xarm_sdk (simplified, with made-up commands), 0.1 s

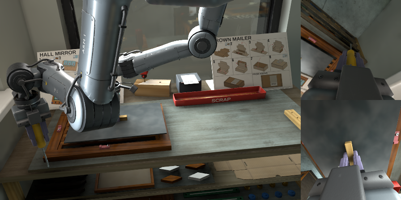R 410 -53 81, 0 0 -100, 65 -76 0, 18. L 402 290 188, 0 0 -100, 36 93 0, 27. Base. Camera -311 632 671, 54 -70 -47, -81 -59 -6
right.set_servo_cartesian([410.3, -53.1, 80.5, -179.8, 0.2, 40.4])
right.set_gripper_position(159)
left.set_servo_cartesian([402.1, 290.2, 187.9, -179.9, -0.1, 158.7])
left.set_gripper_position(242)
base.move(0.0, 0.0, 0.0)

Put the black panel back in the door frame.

right.set_servo_cartesian([435.2, -36.8, 77.5, -179.9, -0.1, 40.5])
right.set_gripper_position(0)
left.set_servo_cartesian([402.3, 290.4, 188.2, -179.8, -0.1, 158.7])
left.set_gripper_position(0)
base.move(0.0, -0.1, 0.0)
